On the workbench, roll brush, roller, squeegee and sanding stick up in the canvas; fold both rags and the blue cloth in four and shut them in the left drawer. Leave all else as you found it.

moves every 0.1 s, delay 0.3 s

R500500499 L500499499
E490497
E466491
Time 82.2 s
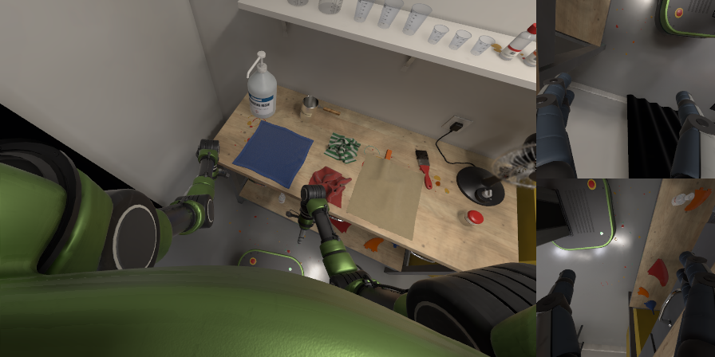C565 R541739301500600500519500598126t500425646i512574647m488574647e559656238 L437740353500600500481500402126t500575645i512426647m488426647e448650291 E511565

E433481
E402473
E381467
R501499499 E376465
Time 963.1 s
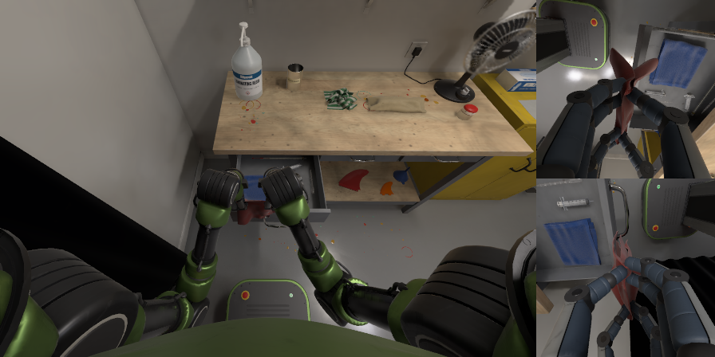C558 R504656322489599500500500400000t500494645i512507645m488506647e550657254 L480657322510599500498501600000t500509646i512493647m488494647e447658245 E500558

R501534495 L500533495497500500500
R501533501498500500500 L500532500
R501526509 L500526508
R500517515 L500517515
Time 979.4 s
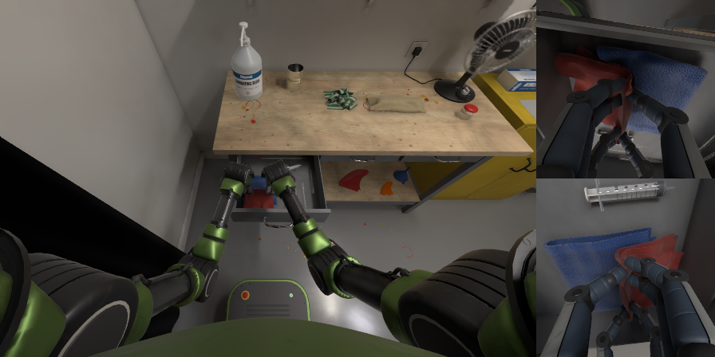C558 R503708364490599494501494400000t500494645i512507645m488506647e546654271 L480709364510599494498506600000t500509646i512493647m488494647e453656266 E500558

R501501519502500500500 L500500520502500500500
R501500520502500500500 L500500519502500500500
R500500519502500500500 L500500520502500500500
R500500520503500500500 L500500520503500500500
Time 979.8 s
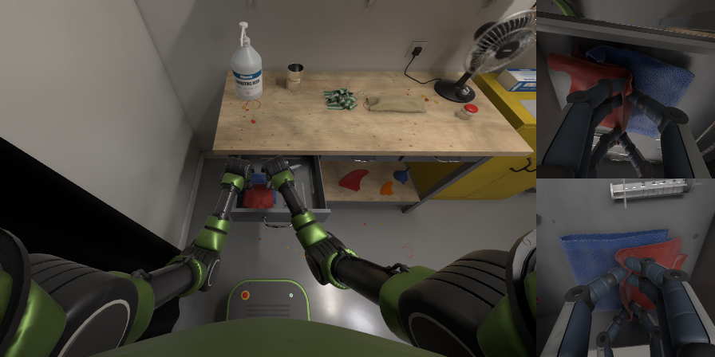C558 R503709372490599496501496400000t500494645i512507645m488506647e544652276 L480711372510599496498504600000t500509646i512493647m488494647e454654271 E500558

R500500519 L500499520
R501499518502500500500 L500499517502500500500
R501499515 L500499515502500500500
R501499512502500500500 L500499511
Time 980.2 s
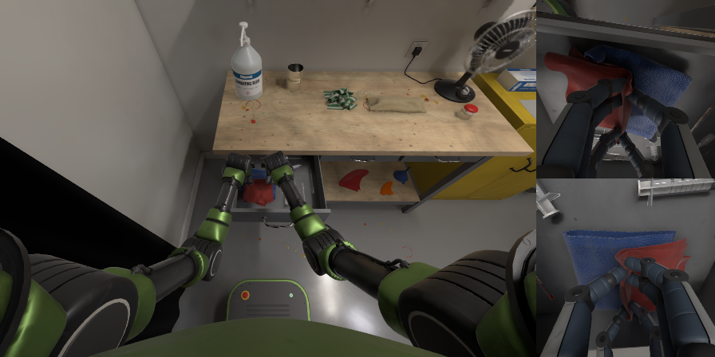C558 R503710379490599498501498400000t500494645i512507645m488506647e542649282 L480711379510599498498502600000t500509646i512493647m488494647e455652277 E500558

R500499508 L500499509
R500499504
R500499502
hold
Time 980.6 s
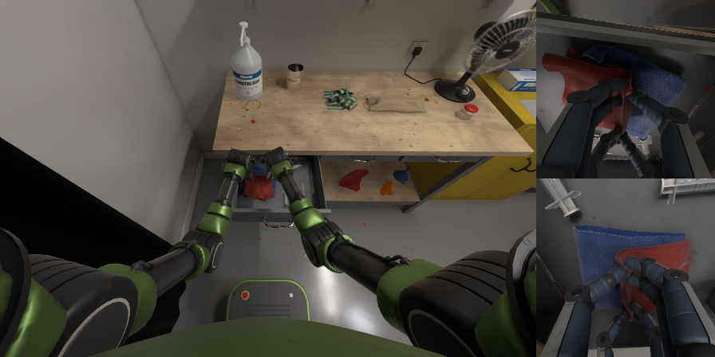C558 R503710384490599500501500400000t500494645i512507645m488506647e541647286 L480711384510599500498500600000t500509646i512493647m488494647e456650282 E500558

hold
hold
hold
hold
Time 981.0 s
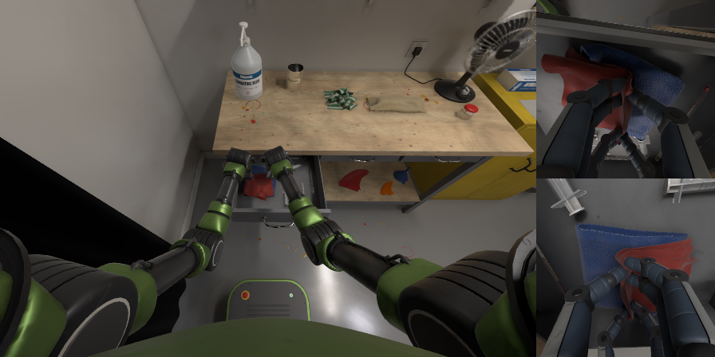C558 R503710385490599500501500400000t500494645i512507645m488506647e541646287 L480711385510599500498500600000t500509646i512493647m488494647e456649283 E500558

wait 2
Rt500529480i500479488m500473484 L500499500t500468479i500527484m500525485
R500499501t500518488i500488493m500484490 L500499501t500479487i500516490m500515490
R500499502t500497498i500504499m500504497 L500498502t500500496i500497497m500496497
R500498502t500483501i500515501m500516499 L500498502t500514500i500485500m500484500
R501497501t500481502i500516502m500518500 L500497502t500517501i500483500m500483500
R500496501t500484502i500513502 L500497501t500516502i500485501m500486501
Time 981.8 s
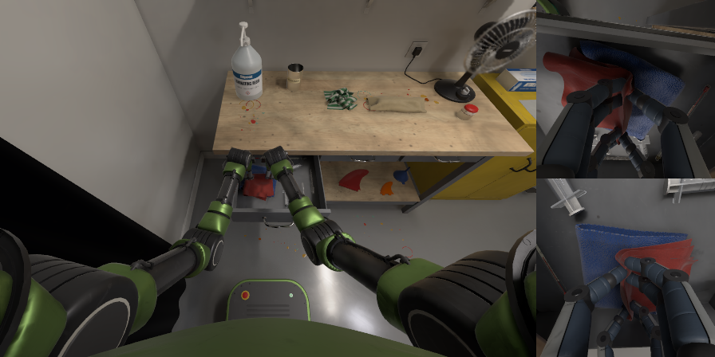C558 R503710386490599500501500400000t500494644i512507645m488506647e541646287 L480711385510599500498500600000t500509645i512493647m488494647e456649283 E500558

R500494500t500494501i500505501m500506501 L500495500t500506501i500494500m500494500
R500493500t500499500 L500493499i500499500m500499500
R500490499 L500490499t500498500
R500487498t500501500m500499500 L500487497t500492498i500506499m500506499
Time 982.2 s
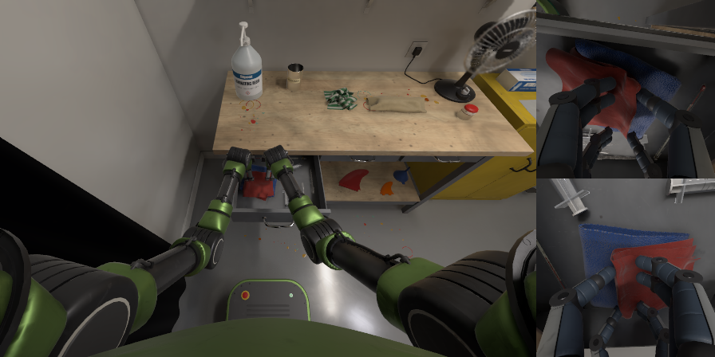C558 R503709386490599500501500400028t500477645i512522646m488522646e541646288 L480710386510599500498500600029t500524645i512478646m488478646e456649284 E500558

R500482496 L500482496t500486495i500511497m500511497
R500478494 L500478494t500501500i500500501m500499500
R500472491 L501472492t500506502i500496501
R500468489 L501467490m500494502
